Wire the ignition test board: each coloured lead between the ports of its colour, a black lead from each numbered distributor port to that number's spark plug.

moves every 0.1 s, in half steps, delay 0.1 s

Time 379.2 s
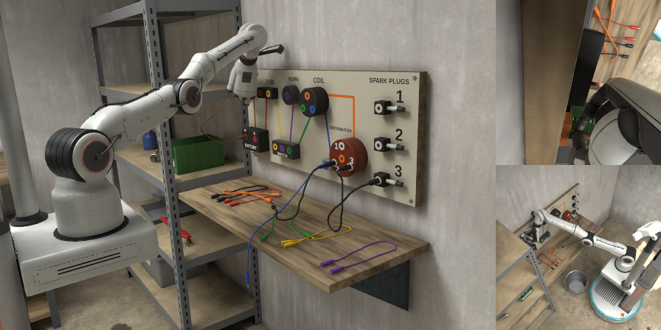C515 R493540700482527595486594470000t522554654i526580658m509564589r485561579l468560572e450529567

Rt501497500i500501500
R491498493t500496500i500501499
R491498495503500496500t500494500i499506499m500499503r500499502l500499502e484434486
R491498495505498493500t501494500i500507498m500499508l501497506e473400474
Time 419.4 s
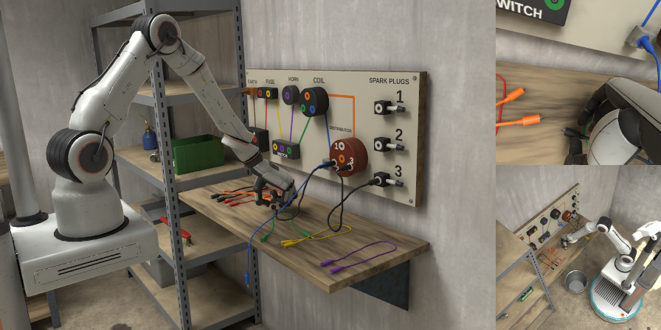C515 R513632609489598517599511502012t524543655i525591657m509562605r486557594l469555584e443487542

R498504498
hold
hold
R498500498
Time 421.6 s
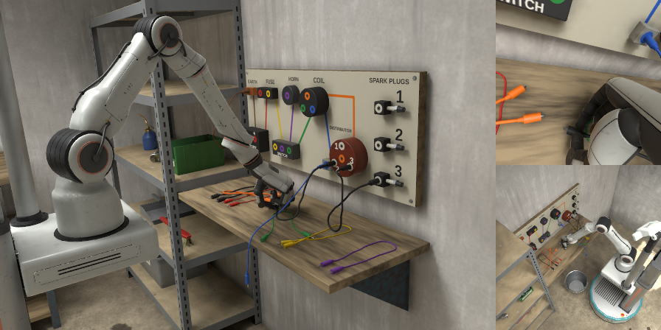C515 R513634610489598518599511502000t525551654i526580656m509562596r486557586l470557577e443488543

Rm500500496r499501496l500501497
Rm500501496r499501496l500501497
hold
R499498496t501512494i502488493m500502498r500502498l500501499
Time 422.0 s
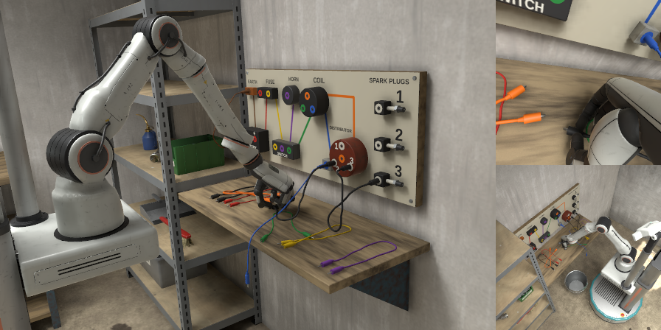C515 R513634610489598518599511502000t524551654i526580657m509562591r486558581l469559573e443488543

R499486496t502513494i503487493
R499468496r500502499
R497448496t502514493
R491434491i502486492r499501500
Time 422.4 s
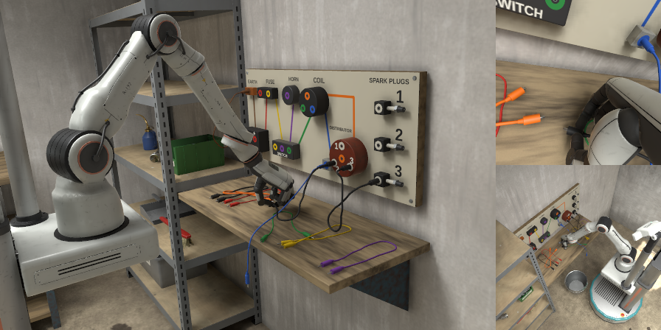C515 R513631610489598518599511502000t525551654i527580657m509564589r486560579l469560572e442486541

R482416481t502516492i502484491
R472404470t502518490i502482489
R463400459502504502500t503521489i504480488
R460404450504508503500t503523487i502478486
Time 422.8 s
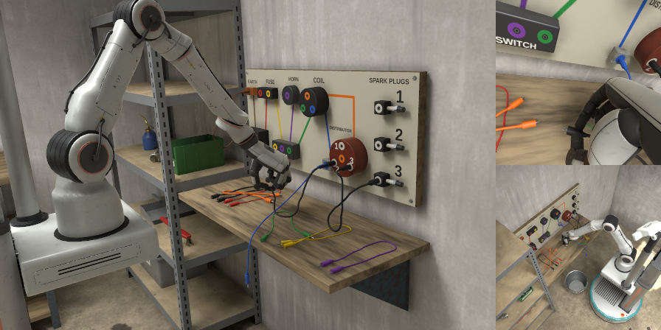C515 R509614606489598518599510501000t525551654i529580657m509564589r485561580l469560572e433476532

R469404445505512505500t505525486i498477485
R481402443507518507500
R492400442507522507500
R496402441509526507500
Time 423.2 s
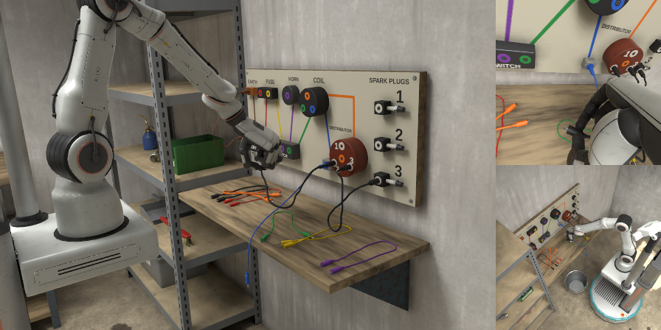C515 R503593596490597524599512492000t523551654i526580657m509564589r485561580l469560572e419466516

R500404437511528510500
R509410433511530510500
R527428421511532508500
R542450409511532508500
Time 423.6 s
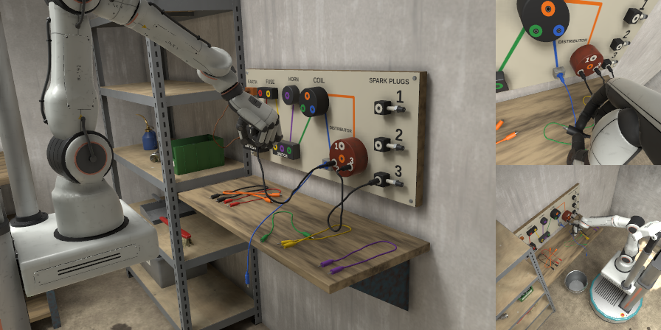C515 R504572583491594534595519474000t523552654i526580657m509564589r485561580l469560572e407463502

R553470402511532510500
R560478399511532508500
R562486401511530506500
R564486400511530506500
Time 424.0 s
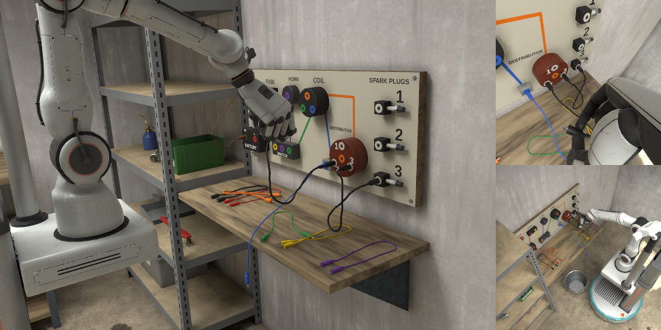C515 R514564565495589544585528455000t523552654i526580657m509564589r485561580l469560572e403462498

R565488404509530505500
R570494411509532505500
R582510432511534508500
R592526458511534508500t505522488i504479486r500501499
